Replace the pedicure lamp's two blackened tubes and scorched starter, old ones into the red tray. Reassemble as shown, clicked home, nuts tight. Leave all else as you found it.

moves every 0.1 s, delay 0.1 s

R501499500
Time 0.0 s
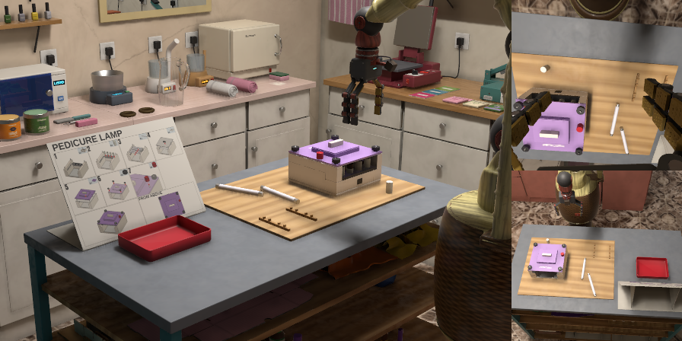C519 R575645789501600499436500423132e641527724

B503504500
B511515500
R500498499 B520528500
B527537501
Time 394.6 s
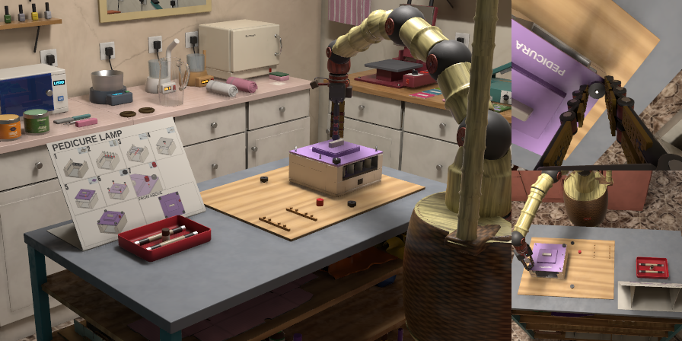C519 R565682884500600500528500596025e602577790

R499498497500520501500
hold
R499498498500501500500
hold
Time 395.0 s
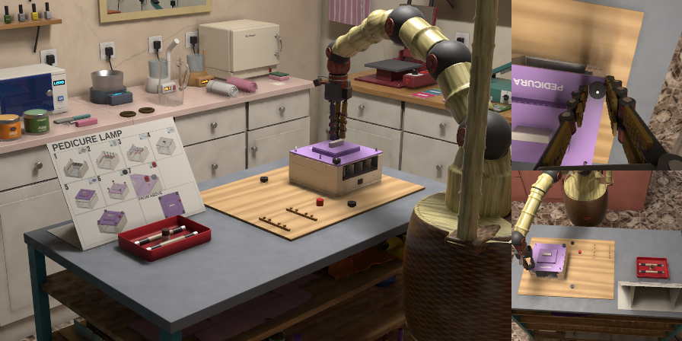C519 R565682883500600500559500581034e602577790

hold
R501498498
hold
hold
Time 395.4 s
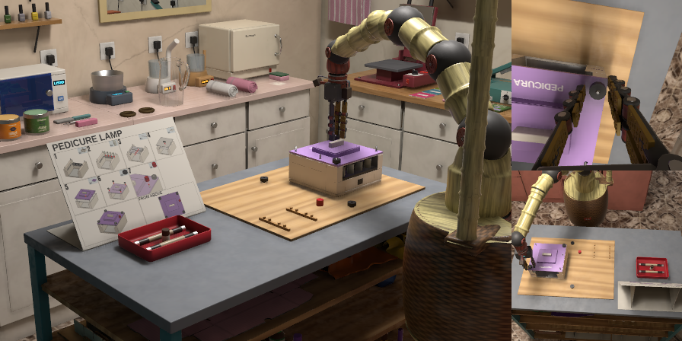C519 R565682884500600500559500581035e602577791

hold
R500498498500488500500
R500498498500474500500
R500498499500458500500
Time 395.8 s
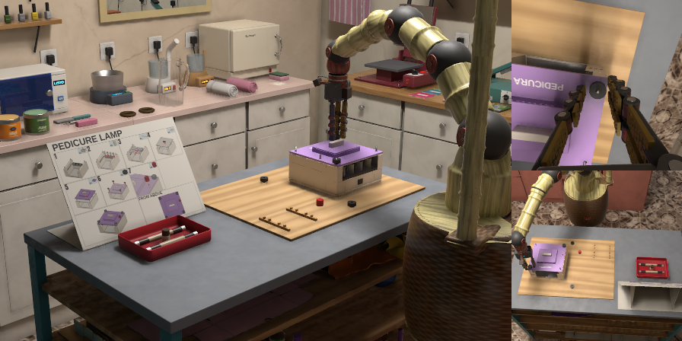C519 R565682884500600500555500584035e602577790

R500498499500447500500
R501498498500441500500
R501498498500439499500
R501498498501439499500
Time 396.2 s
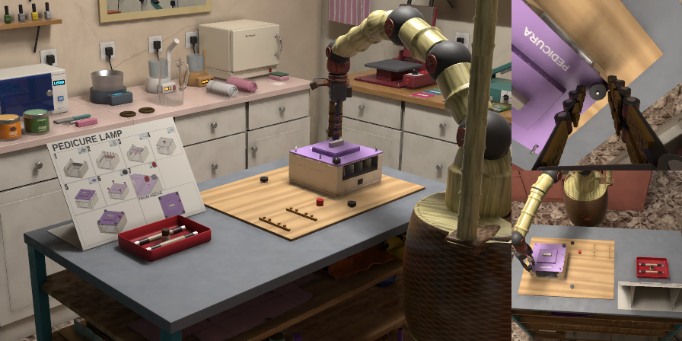C519 R565682884500600500489500599035e602578791

R500498498501439500500
R500498498500439500500
R500497498500439499500
R500497499500439499500
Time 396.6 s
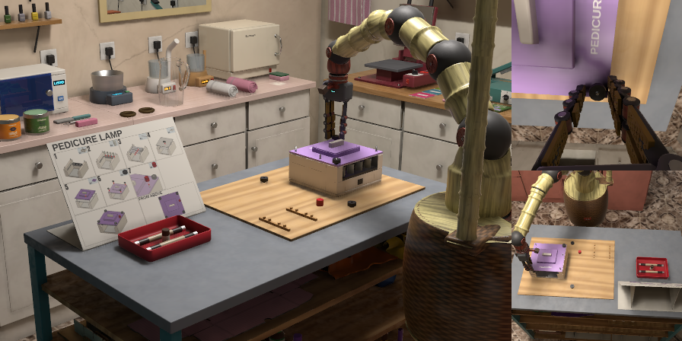C519 R565682884500600500418500557035e602577791

R500498498500439499500
R501498498500439500500
R500498498500439500500
R500498499501439500500
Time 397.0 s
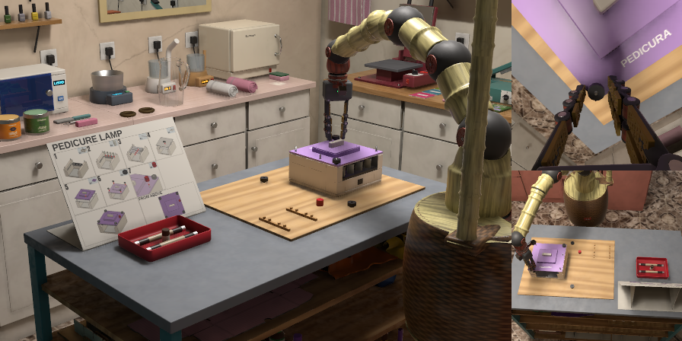C519 R565682884500600499407500464035e602578791

R500498499501439499500
R501498498501439499500
R500498498500439499500
R500498498500439500500
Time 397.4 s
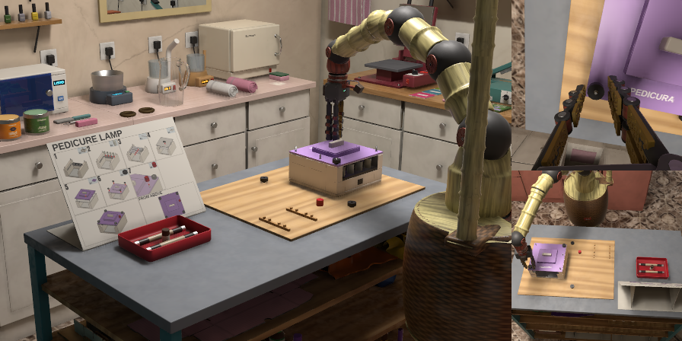C519 R565682884500600500456500410035e602577791

R500498498500439500500
R501498498501439500500
R501498498501439499500
R500497498501439499500
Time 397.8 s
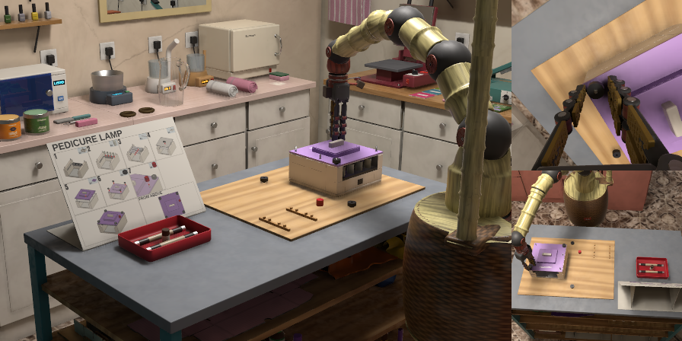C519 R565682884500600500549500413035e602577790

R500497498500441499500
R500498498500451500500
R500498499500464500481
R500498499500480500500
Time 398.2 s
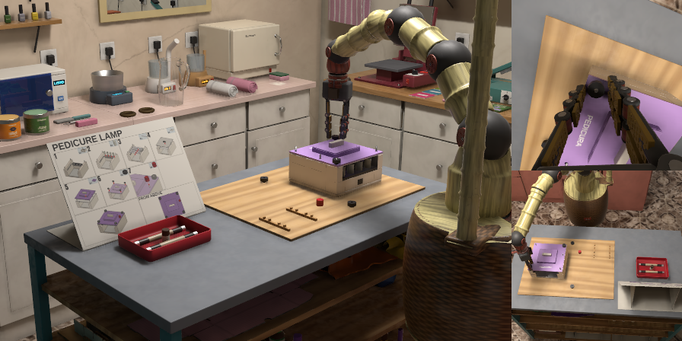C519 R565682884500600500595500470035e602577791

hold
hold
hold
R500498498
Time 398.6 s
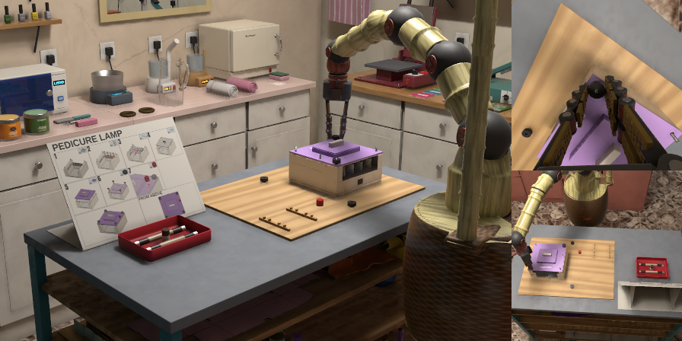C519 R565682884500600500598500481026e602578791

hold
hold
hold
hold
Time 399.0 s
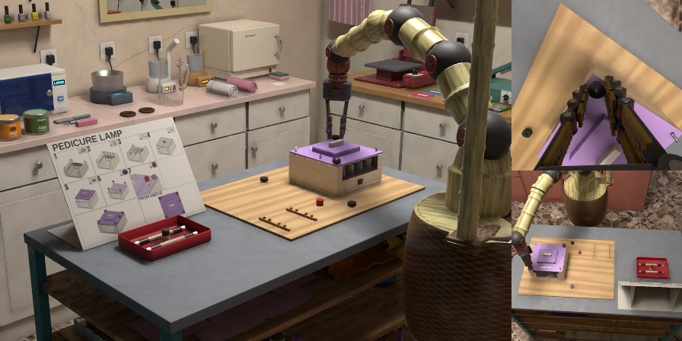C519 R565682884500600500598500481025e602578791

R500498498500512500500
R500498498500526501500
R500498498500542501500
R500498498500553501500
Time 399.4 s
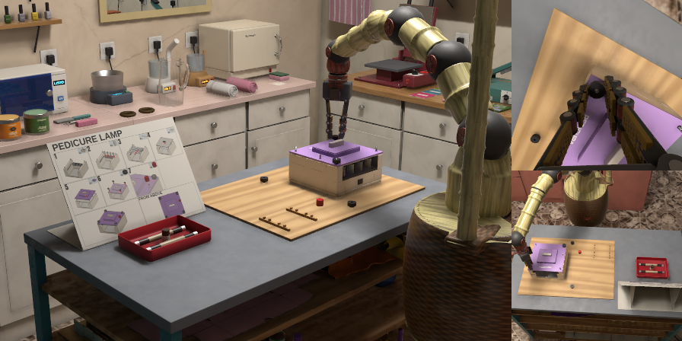C519 R565682884500600500591500459025e602578791

R501498498500559501500
R501498497500561501500
R501498497500561501500
R501498497500561501500
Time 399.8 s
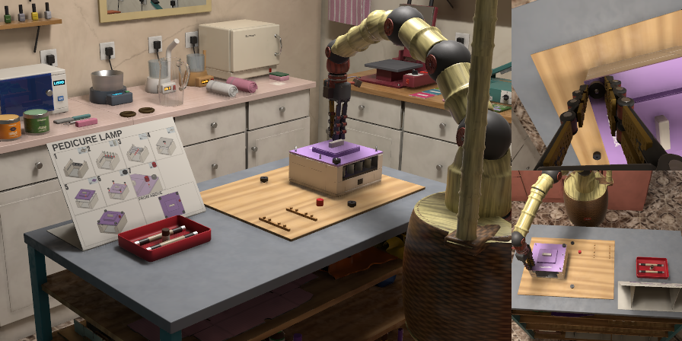C519 R564682884500600500531500405025e602577791

R501498497500561501500
R501498496500561500500
R501498496500561500500
R501498496500561501500
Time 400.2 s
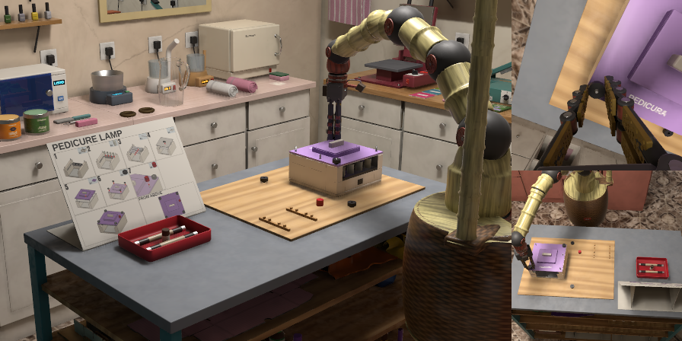C519 R564682884500600500458500409025e602577791

R501498496500562501500
R501498496499562501500
R500498496499561501500
R500498496499561501500
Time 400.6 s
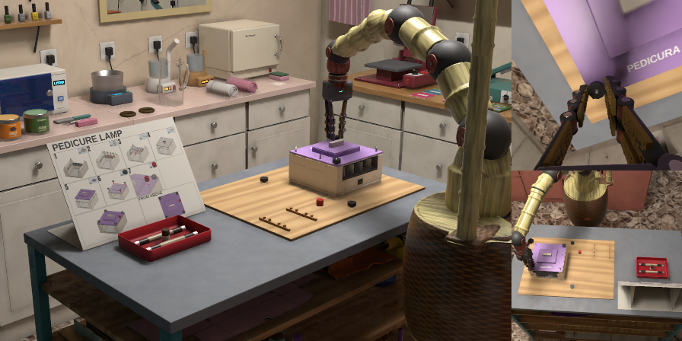C519 R565682884500600501401500483025e602577790

R500498496499561501500
R500498496499561501500
R500498496499561502500
R499498496500561502500
